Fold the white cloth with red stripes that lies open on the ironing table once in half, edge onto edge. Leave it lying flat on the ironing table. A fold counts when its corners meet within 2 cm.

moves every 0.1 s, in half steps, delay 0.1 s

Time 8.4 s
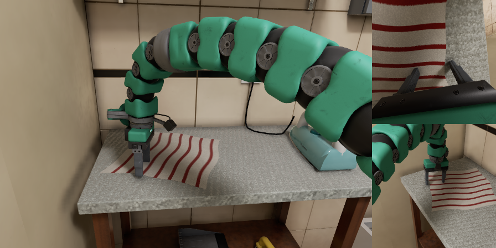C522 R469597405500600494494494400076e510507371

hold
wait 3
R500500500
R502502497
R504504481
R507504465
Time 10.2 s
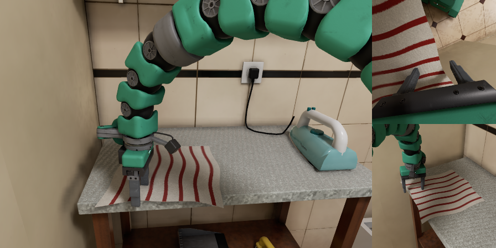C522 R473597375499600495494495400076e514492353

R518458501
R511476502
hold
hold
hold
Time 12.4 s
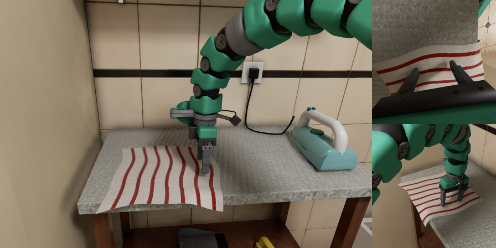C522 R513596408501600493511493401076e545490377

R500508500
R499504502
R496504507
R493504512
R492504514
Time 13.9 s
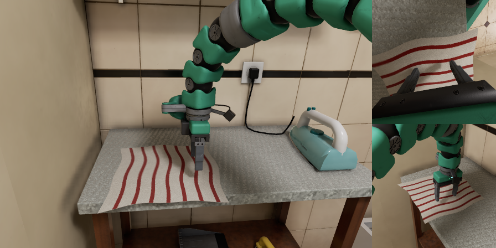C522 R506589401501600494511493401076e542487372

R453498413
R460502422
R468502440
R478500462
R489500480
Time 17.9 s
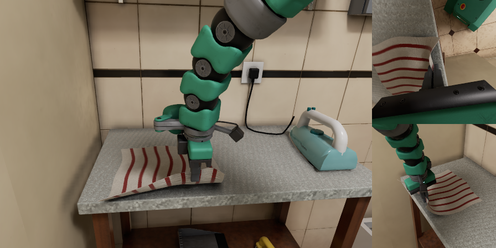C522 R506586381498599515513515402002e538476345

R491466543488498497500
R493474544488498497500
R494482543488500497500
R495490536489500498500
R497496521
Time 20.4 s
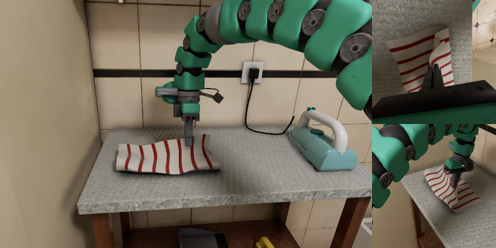C522 R502583417502598482511482402002e534493381

R497524542e492536534
R497526529e495530525
R500520521502502501500
R498510508
hold
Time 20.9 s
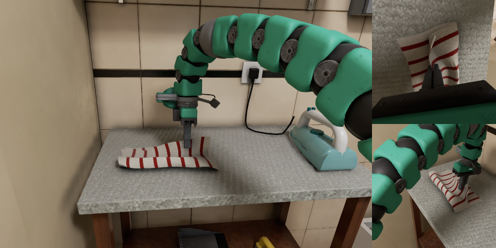C522 R501590425502598483510483402002e531503389

hold
hold
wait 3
R501496503500500500540
R500492504502500501540
R500482500509500501540
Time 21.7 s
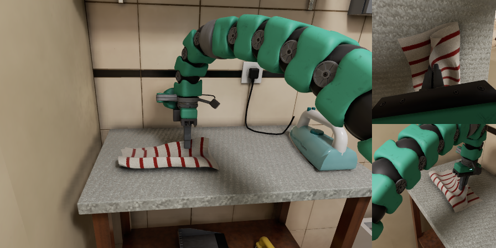C522 R501590426502599483510483402002e531504389

R502468492518500501540
R505450484523500504539
R500444477521506503500
R469458487514534504500
R431480500504566505500
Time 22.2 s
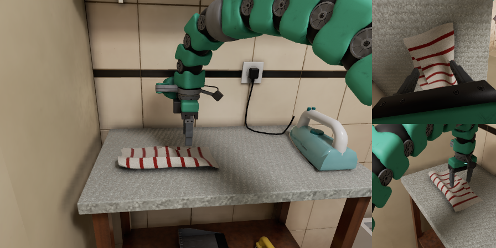C522 R500580423499600499505500400077e534491380

R415496507499580506500
R414500508500584507460
R414504508501584510460
R415510507499584509460
R419516509500584507463
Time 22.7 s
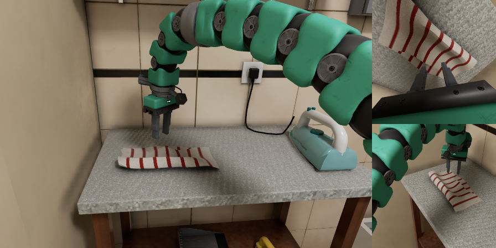C522 R477580425493600502436497423026e522497379

R420524507502586508500
R429540508502584508500
R445550508502578508500
R472554505501550505500
R491542499501518503500
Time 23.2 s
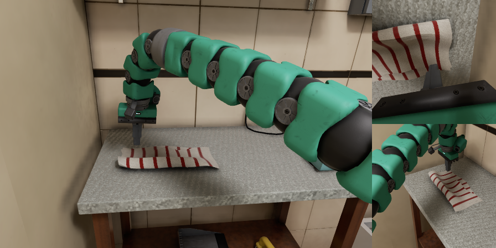C522 R459590427491599509401492486000e507514377

R500524500
hold
hold
hold
hold
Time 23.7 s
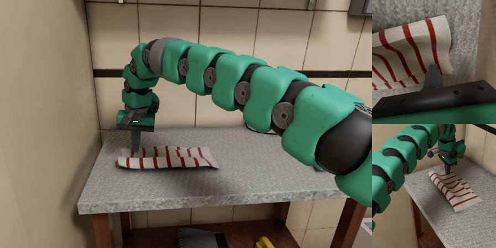C522 R459595427490599510401491489000e506517377

R503500499
R501504498
R501508498
R501508498
R503508499
R500508500
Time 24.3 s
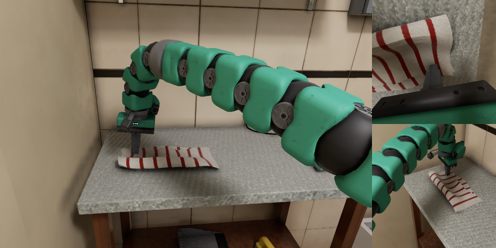C522 R459596427490599510401491489000e506518377

R500510500
R501496498
hold
R500498500
hold
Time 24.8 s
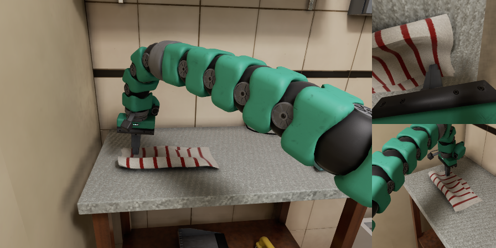C522 R459597427490599510401491489000e506518377

hold
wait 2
R501498498
R497498489
R492498477
R489498471
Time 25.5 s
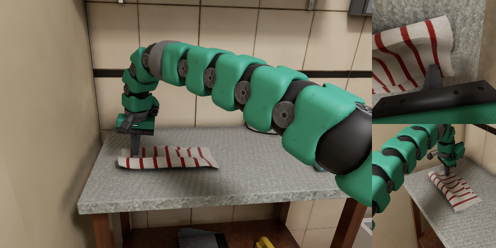C522 R458597426490599510401491489000e506518377

R492498474
R493498484
R498496492
R499480497
R502462497500500500540
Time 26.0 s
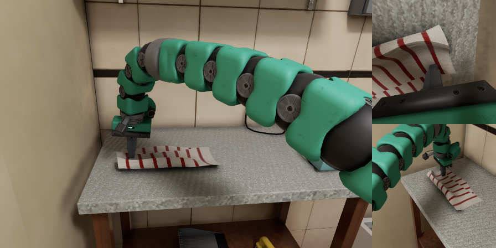C522 R457597422490599510401491489000e505515374

R511448493498500499540
R523442483496500495540
R540450470492500493540
R550466457492500491540
R537480468492500493534
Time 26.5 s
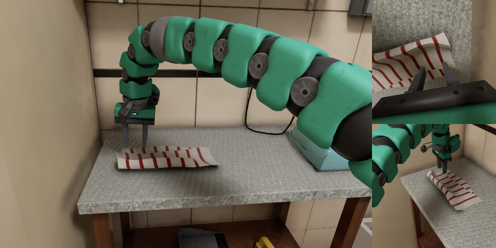C522 R463585417493600506401494489057e508506372

hold
hold
R502500497
hold
hold
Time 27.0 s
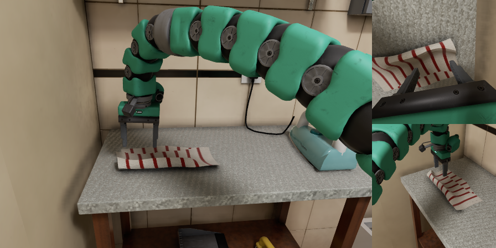C522 R465584414495600504401496489077e511501370

R515498470496500495500
R528502443492500491500
R528514447
R517532471
R507550488
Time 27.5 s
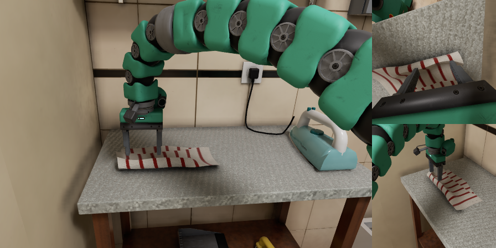C522 R470587405500600500401500489077e512498367

R502554497
R503542499
R501526498500500500500
hold
R500494500
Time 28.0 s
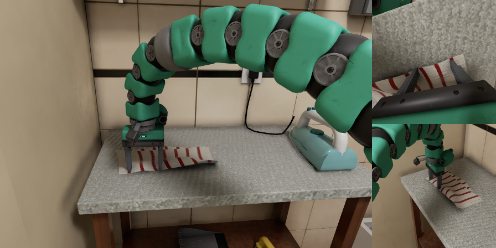C522 R470598404500600500401500489076e511503368

R509468501
R522442501
R557438505
R589456510
R610468513
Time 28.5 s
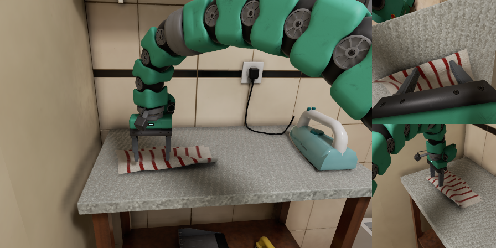C522 R478588405499600500401500489077e517496368

R611482508
R607504511
R594528508
R558546508
R521552500
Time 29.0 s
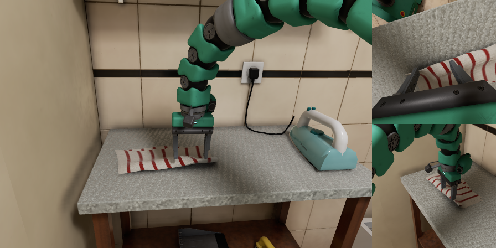C522 R505589408499600500401499490077e539486371

R502542501
R502524501
R501508498
hold
hold
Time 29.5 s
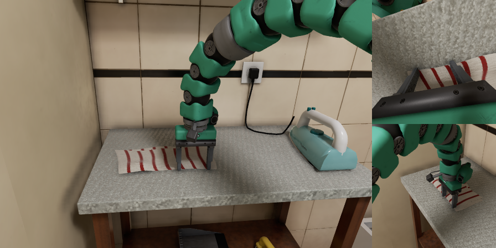C522 R506598408500600500401500489077e538492374

hold
R502484501
R500468507
R502458529
R504462553500500500460
R508478578500500500460
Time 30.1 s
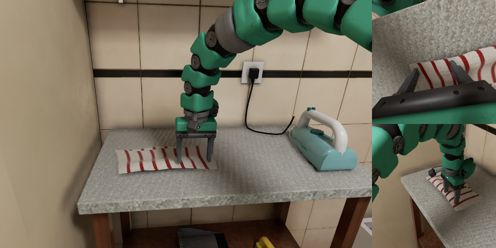C522 R506591412500600500401500489077e539489374

R509492593500500500460
R510510591500500500460
R506518577502500501464
R505526551
R501526531
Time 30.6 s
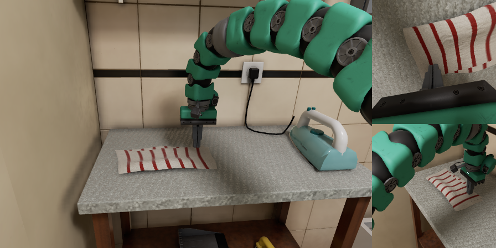C522 R509592434500600499401500490000e538499386

R501518510
hold
hold
hold
R500498500
hold
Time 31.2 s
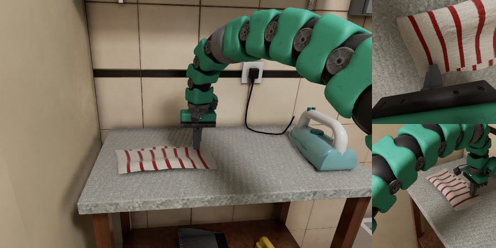C522 R509595436500600500401500489000e537503389

hold
R500498500
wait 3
R500498500
R500502500
R501506498
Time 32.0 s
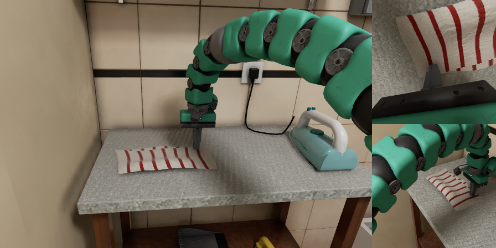C522 R509596436500600500401500489000e537503389

R501508498
R501508498
R501510498
R500498500
hold
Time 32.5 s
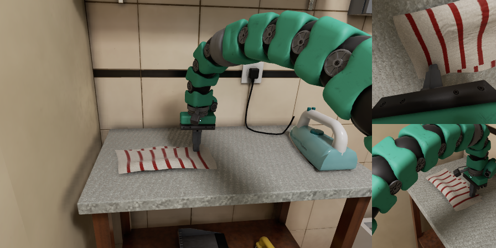C522 R509598436500600500401500489000e537504389

R501498498
hold
hold
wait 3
R506500494
R512500491
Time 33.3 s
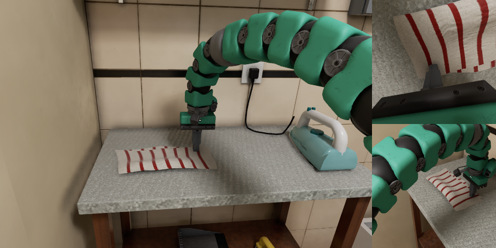C522 R509598436500600500401500489000e537504389

R515498490
R512498491
R508500493
R504496498
R503480499
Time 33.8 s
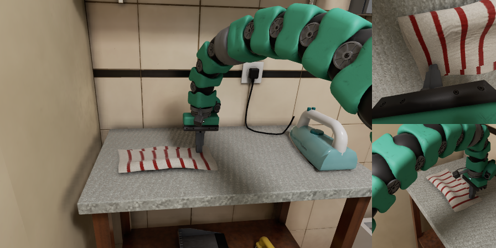C522 R511597434500600500401500490000e539502388

R501462498500500500540
R502446497500500500540
R501442494500500500540
R502446492500500500540
R501456491500500500540
